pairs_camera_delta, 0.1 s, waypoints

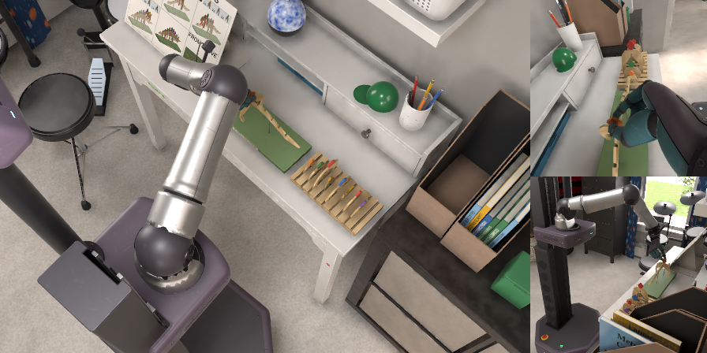R -44 -232 1615, 57 -10 81, 61 72 -34, 3, tips 16 34 124, 16 59 125, 6 45 64, -10 42 58, -22 41 51. Base. Camera 1509, -1 -44 -90

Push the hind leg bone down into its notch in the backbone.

position x=-5 y=+2 z=-18 grip=+1 thumb thumb_x=-1 thumb_y=-1 thumb_z=+0 index index_x=-1 index_y=+2 index_z=+0 middle middle_x=+0 middle_y=-1 middle_z=+9 ring ring_x=+0 ring_y=-2 ring_z=+6 little little_x=+1 little_y=-1 little_z=+4
